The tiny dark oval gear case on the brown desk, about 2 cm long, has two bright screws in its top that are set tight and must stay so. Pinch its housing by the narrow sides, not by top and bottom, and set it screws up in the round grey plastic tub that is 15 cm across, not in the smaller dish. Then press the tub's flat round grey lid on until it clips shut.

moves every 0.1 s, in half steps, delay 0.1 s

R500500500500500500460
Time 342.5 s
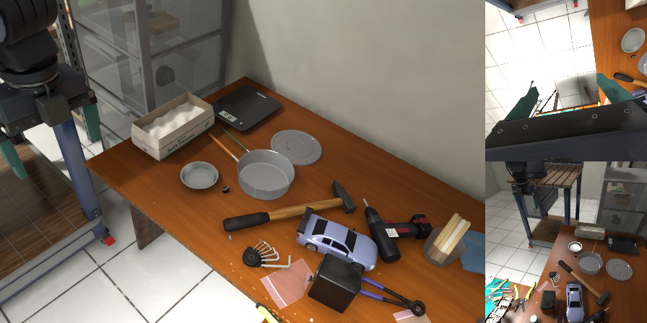C544 R440600347500600500565500576110e389429368

R511500508500508500460
R529504521500518500460
R548506536500532500500
R563510549500542500500
R573512555500548500460
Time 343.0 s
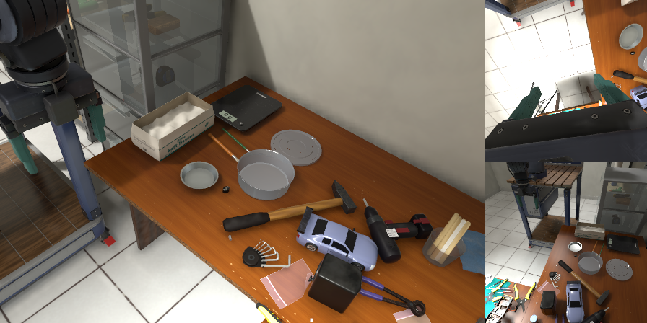C544 R444601351500600500572500570079e393430372

R579516559500552500460
R579520559500554500474
R577526560500554500500
R576532558500554500500
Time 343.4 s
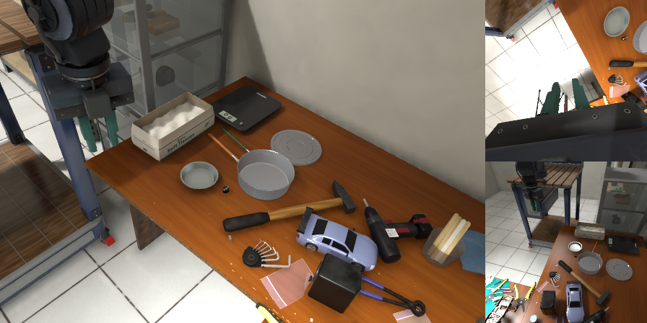C544 R456603359500600500588500548024e401435382

R577538560499554498500
R576544558499554498500
R576550558499554498500
R575556556500554500500
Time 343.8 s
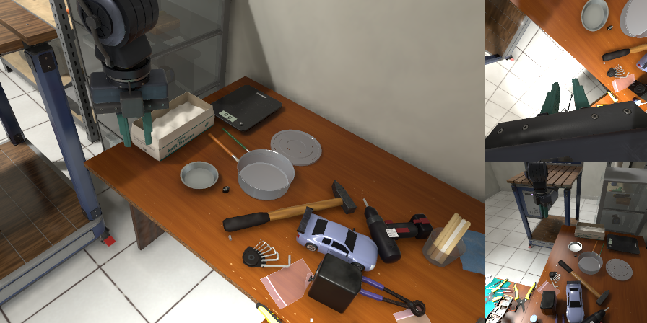C544 R466608367500600500597500524024e408441389

R574562557500554500500
R573568555500554500500
R573570555500554500500
R573570555499554498500
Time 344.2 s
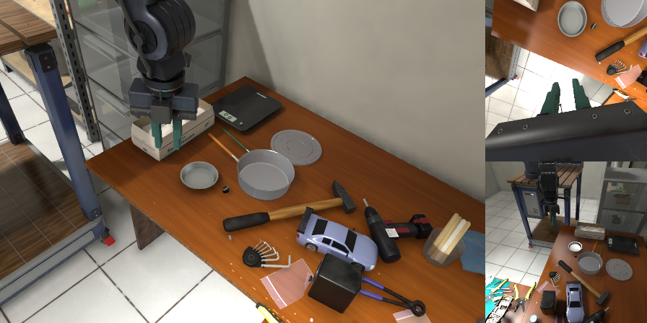C544 R479619377500600500600500492024e421454402

R574570557499554498500
R574568557499554498500
R574570557500554500500
R575570554500554500500
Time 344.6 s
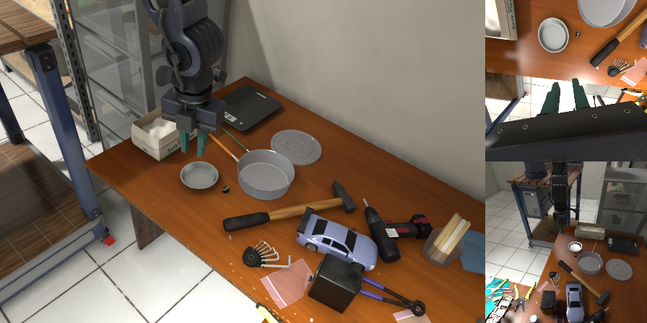C544 R490629385500600500593500464024e429467413

R573572555500554500500
R571584552499552498500
R566600550499548498500
R552616541499538498500
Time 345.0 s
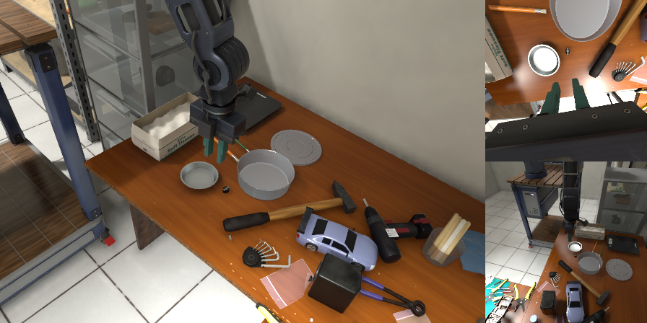C544 R501641393499600500579501439024e436482423

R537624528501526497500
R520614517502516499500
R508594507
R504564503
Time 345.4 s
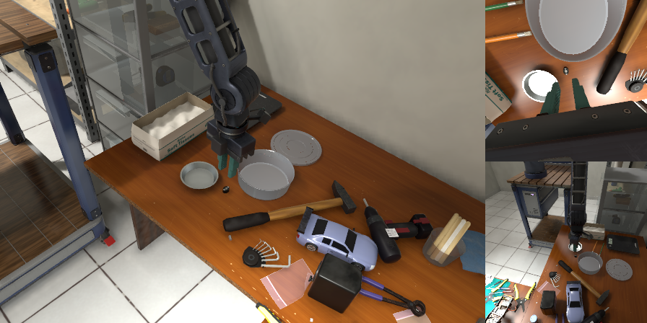C544 R507659398499600500569500428024e442499425

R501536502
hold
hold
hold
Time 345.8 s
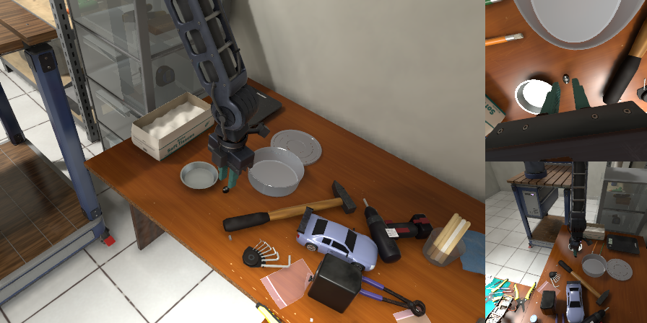C544 R507665398500600500569501427024e443502424

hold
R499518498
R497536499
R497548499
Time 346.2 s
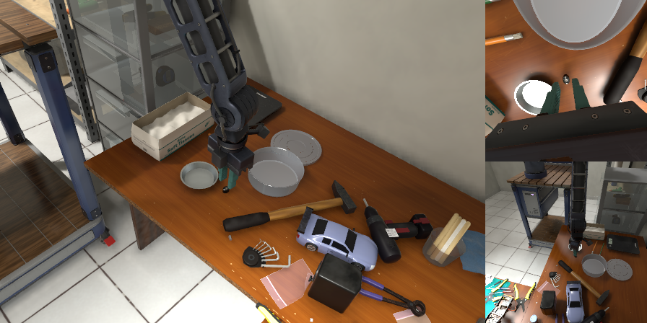C544 R507667398500600500569501427024e443504424

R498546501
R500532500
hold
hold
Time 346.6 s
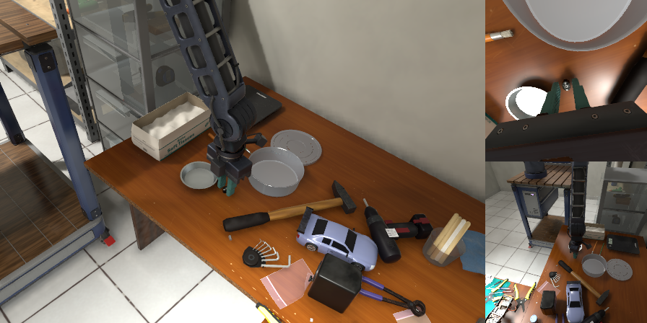C544 R507673398500600500569500427024e445509423

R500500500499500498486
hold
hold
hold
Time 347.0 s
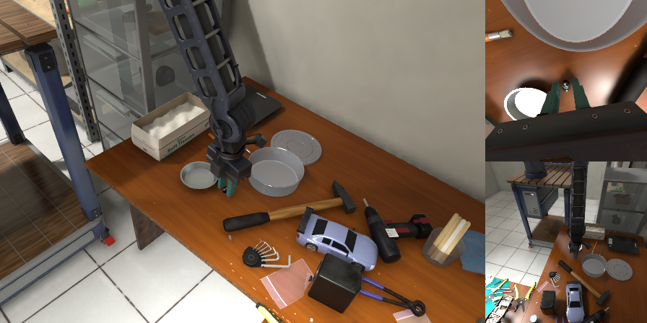C544 R507673398500600500569500427024e445509423

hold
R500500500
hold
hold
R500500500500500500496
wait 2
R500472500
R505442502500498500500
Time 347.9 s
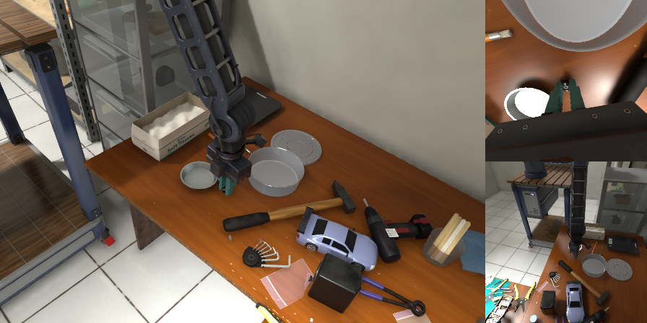C544 R507673398500600500569500427014e445508424

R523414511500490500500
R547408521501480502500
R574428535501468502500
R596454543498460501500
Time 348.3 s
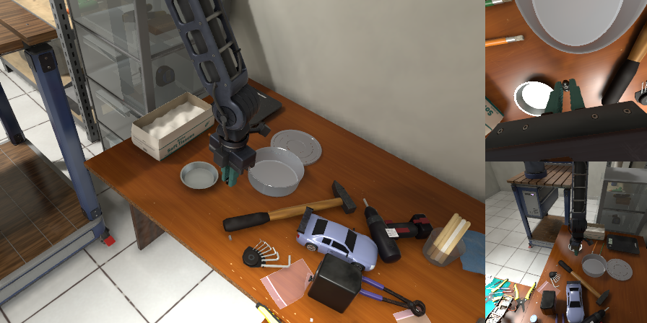C544 R511661400500600500573500431014e442501425

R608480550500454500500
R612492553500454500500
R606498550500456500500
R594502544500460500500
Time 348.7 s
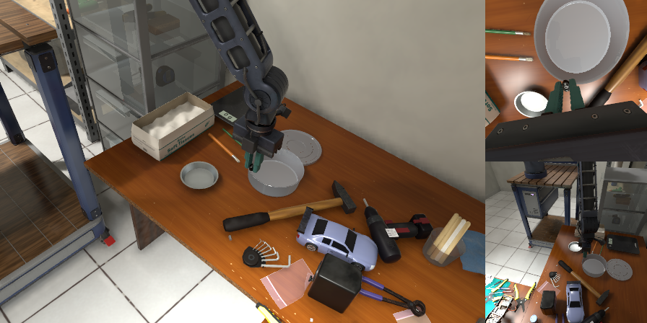C544 R525658406500600500585500448014e443506427

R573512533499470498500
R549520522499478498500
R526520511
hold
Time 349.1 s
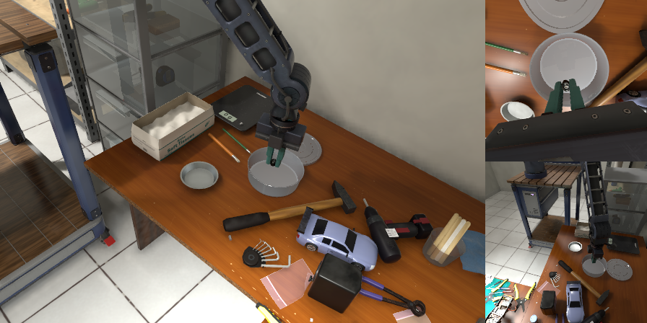C544 R538659412500600500594500465014e446517426

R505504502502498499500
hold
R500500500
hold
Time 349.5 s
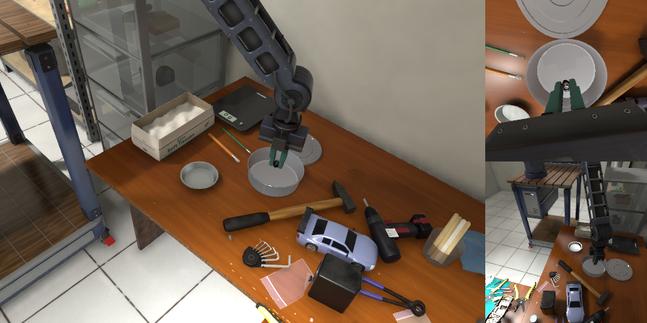C544 R539660412500600500594500466014e446518426

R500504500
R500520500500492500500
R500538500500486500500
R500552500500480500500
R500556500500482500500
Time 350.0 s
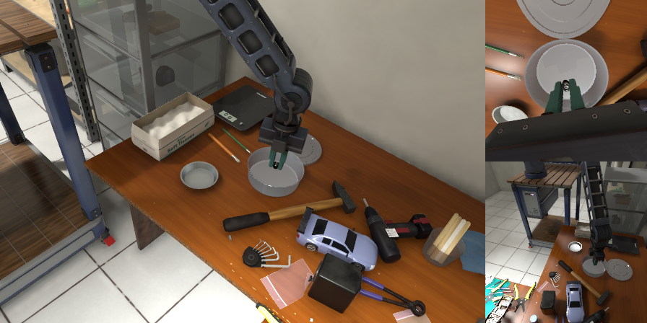C544 R539664412500600500596500470014e447522425

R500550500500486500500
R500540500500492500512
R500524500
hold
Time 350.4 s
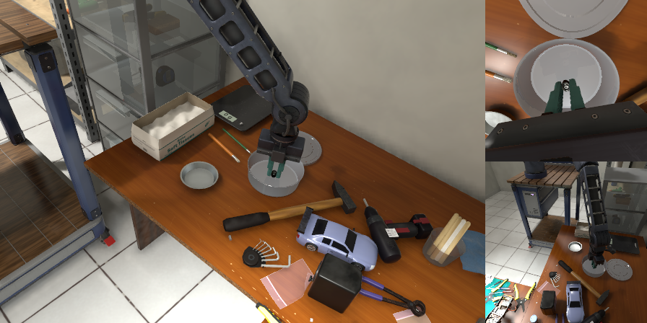C544 R539671412500600500597500477014e448527424

hold
R500496500500500500474
R500472500500498500500
R500446500500496500500
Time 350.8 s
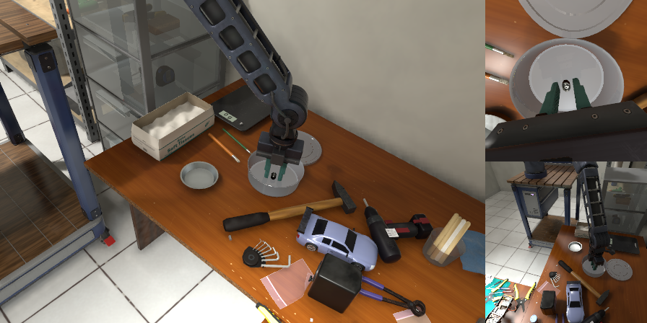C544 R539672412500600500597500478026e448527423

R500424500500486500500
R500418500500478500500
R500426500500476500500
R500442500500478500500
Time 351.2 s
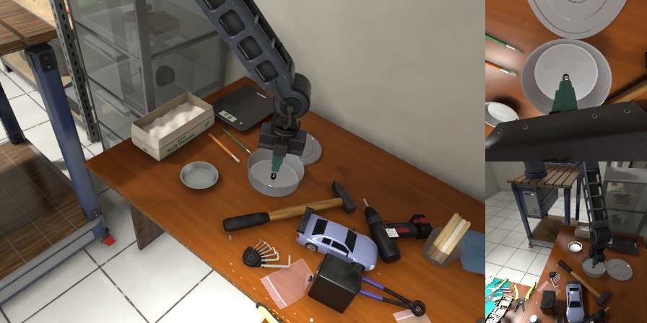C544 R539662412500600500599500485000e447517423

R498462501
hold
hold
hold
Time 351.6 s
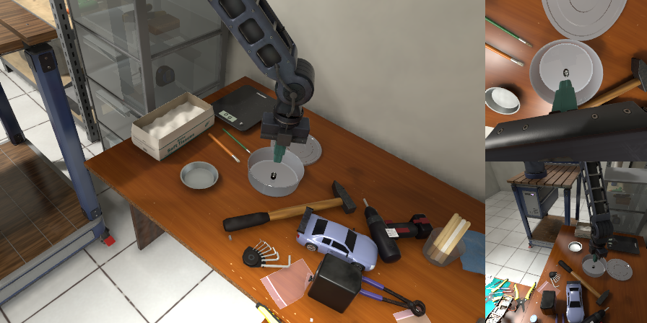C544 R539656412500600500600500492000e446513423

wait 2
R501500502
R498504510499496503500
R494510523500494504500e503510501
R489516541501488506500e503514496
